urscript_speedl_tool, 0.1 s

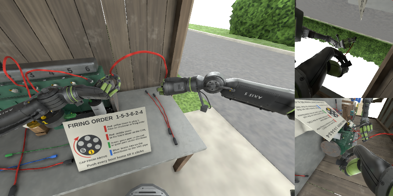R 82 304 415, -30 52 80, -94 -2 -34, 13, tips 15 32 124, 24 60 125, 8 60 126, -10 43 56, -22 42 51. L -139 208 364, 56 -40 73, -82 -38 42, 13, tips 15 -34 125, 24 -62 125, 6 -62 125, -10 -43 56, -22 -42 51. Base. Head 0 41. Camera 676, 0 66 75, 100 0 0

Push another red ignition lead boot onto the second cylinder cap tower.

speedl(in_tool([-0.001, 0.005, 0.000, 0.00, 0.00, 0.00]), a=5) # right
rq_move(255) # right
set_thumb([0.000, 0.000, 0.000]) # right
set_index([0.000, 0.000, 0.000]) # right
set_middle([0.000, 0.000, 0.000]) # right
set_ring([0.000, 0.000, 0.000]) # right
set_little([0.000, 0.000, 0.000]) # right
speedl(in_tool([0.000, 0.004, -0.004, 0.00, 0.00, 0.00]), a=5) # left
rq_move(255) # left
set_thumb([0.000, 0.000, 0.000]) # left
set_index([0.000, 0.000, 0.000]) # left
set_middle([0.000, 0.000, 0.000]) # left
set_ring([0.000, 0.000, 0.000]) # left
set_little([0.000, 0.000, 0.000]) # left
set_base([-0.030, 0.274, 0.17])
set_head([0.00, 0.00])
